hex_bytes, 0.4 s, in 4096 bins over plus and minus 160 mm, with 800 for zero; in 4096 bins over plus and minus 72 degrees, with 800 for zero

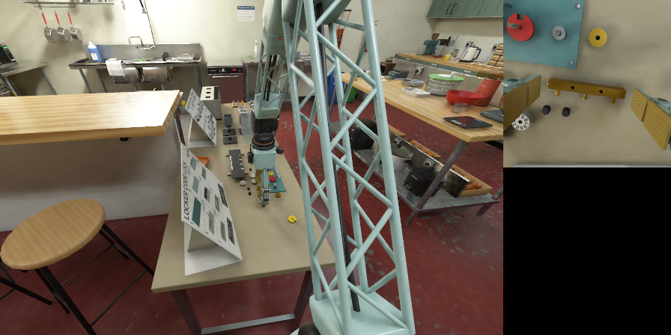R 45 635 694, 0 100 0, 14 0 -99, 136. Base. Head -31 36. Camera 680, 0 59 81, 100 0 0

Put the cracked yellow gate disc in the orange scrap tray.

87B70F6418037FC59273D800800800800800
